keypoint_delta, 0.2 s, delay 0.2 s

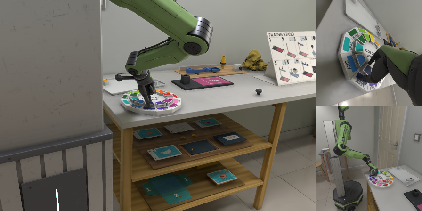R -12 449 1133, 33 94 -2, 5 1 100, 27, tips 15 18 124, 15 75 125, 6 44 65, -10 41 58. Base. Camera 488, 2 38 93, 100 -6 0

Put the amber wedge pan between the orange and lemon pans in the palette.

R498490501502500497502499506t500499500i500502500m500500508r500499508 B500500500
